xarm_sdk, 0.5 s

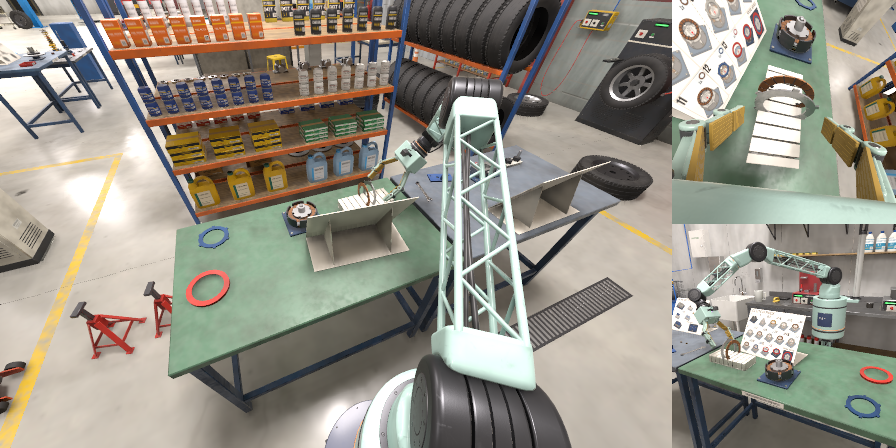R 904 -391 970, 15 65 -75, 98 0 19, 146. Base. Camera 55 179 1712, 66 -27 -71, -38 -93 0
arm.set_servo_cartesian([904.2, -391.2, 969.9, 165.8, -39.4, 99.0])
arm.set_gripper_position(707)
base.move(0.0, 0.0, 0.0)

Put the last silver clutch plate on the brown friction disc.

arm.set_servo_cartesian([909.9, -364.7, 941.5, 165.4, -39.2, 99.4])
arm.set_gripper_position(582)
